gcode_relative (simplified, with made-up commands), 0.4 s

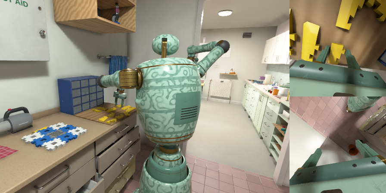R 325 -467 328, 0 0 -100, 0 100 0, 110. L 615 96 25, 9 8 -99, 79 60 12, 52. Base. Camera -662 593 445, 83 -50 -24, -51 -86 4

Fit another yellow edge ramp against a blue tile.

T2 G91 G1 X-0.5 Y-0.2 Z0.1 A0.1 B-0.3 C-0.1 S36.7
